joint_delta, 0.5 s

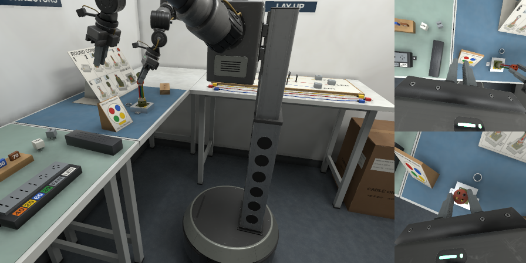R joints 101 5 -101 116 -68 -23 -16, 490 30 1003, 41 28 -87, 56 -83 0, 33. L joints 136 47 -121 130 -67 3 -15, 493 301 1135, 41 -4 -91, -10 -100 0, 13. Torso joints 760. Base. Camera -65 1027 1292, 23 -86 -45, -96 -27 1

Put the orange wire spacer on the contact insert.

R486499493496506486493468 L500500500500500500500501
